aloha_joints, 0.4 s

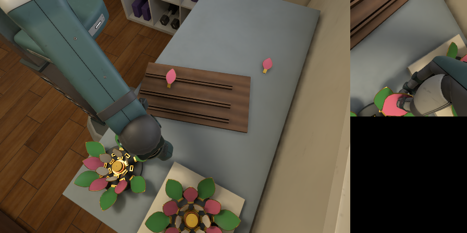R joints 22 46 82 52 -38, 554 -213 176, -58 -16 -80, 77 21 -60, 0, tips 16 38 124, 21 53 125, 4 51 125. Torso joints 686. Base. Camera 701 -266 710, -21 32 -92, 89 46 -4
[0.390, 0.803, 1.426, 0.912, -0.658, 0.00, 0.016, 0.038, 0.124, 0.021, 0.053, 0.125, 0.004, 0.051, 0.125, 0.686, 0.000, 0.000, 0.000]

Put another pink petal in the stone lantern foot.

[0.438, 0.904, 1.364, 0.872, -0.965, 0.00, 0.016, 0.045, 0.122, 0.021, 0.050, 0.124, 0.004, 0.048, 0.124, 0.686, 0.000, 0.000, 0.000]
